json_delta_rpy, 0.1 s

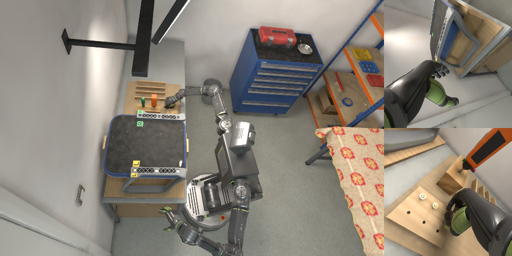R 344 -670 774, 0 -1 -100, 100 -5 0, 0, tips 18 34 106, 19 55 108, 6 44 69, -10 40 61, -21 40 55. L 487 303 1105, 58 0 -81, 2 100 1, 73, tips 15 -3 125, 21 -91 126, 4 -91 125, -13 -91 122, -27 -92 108. Base. Camera 567 560 2486, -19 -50 -84, -98 15 13

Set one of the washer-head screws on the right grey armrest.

{"right": {"position": {"x": -1.6, "y": -0.6, "z": 0.1}, "middle": {"middle_x": 0.0, "middle_y": 0.1, "middle_z": -2.7}, "ring": {"ring_x": 0.1, "ring_y": 1.0, "ring_z": -1.4}, "little": {"little_x": -0.3, "little_y": 0.8, "little_z": -1.7}}}
